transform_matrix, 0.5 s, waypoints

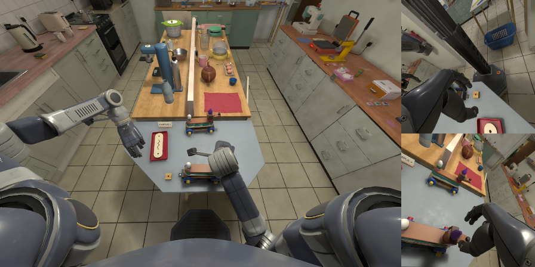R 367 -77 241, 0 0 -100, 97 -26 0, 46, tips 14 16 124, 23 77 125, 6 77 125, -10 39 64, -21 39 59. L 406 302 242, 0 -1 -100, 86 52 -1, 45, tips 15 -17 124, 24 -77 126, 6 -77 125, -10 -40 66, -21 -39 59. Base. Head 0 54. Camera 106 1 794, 58 0 -82, 0 -100 0
right matrix: 0.261 0.965 -0.002 0.367 0.965 -0.261 -0.004 -0.077 -0.004 -0.001 -1.000 0.241; gripper: 0.046; thumb: 0.014 0.016 0.124; index: 0.023 0.077 0.125; middle: 0.006 0.077 0.125; ring: -0.010 0.039 0.064; little: -0.021 0.039 0.059
left matrix: -0.516 0.856 -0.003 0.406 0.856 0.516 -0.006 0.302 -0.004 -0.006 -1.000 0.242; gripper: 0.045; thumb: 0.015 -0.017 0.124; index: 0.024 -0.077 0.126; middle: 0.006 -0.077 0.125; ring: -0.010 -0.040 0.066; little: -0.021 -0.039 0.059
base: 0.000 0.000 0.000
head: -0.001 0.951

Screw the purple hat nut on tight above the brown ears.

right matrix: -0.091 0.996 -0.002 0.367 0.996 0.091 -0.001 -0.083 -0.001 -0.002 -1.000 0.256; thumb: 0.015 0.016 0.124; index: 0.024 0.078 0.126; middle: 0.006 0.078 0.125; ring: -0.010 0.040 0.066
left matrix: -0.516 0.856 -0.002 0.406 0.856 0.516 -0.006 0.303 -0.004 -0.005 -1.000 0.242; ring: -0.010 -0.040 0.065
head: -0.002 0.949
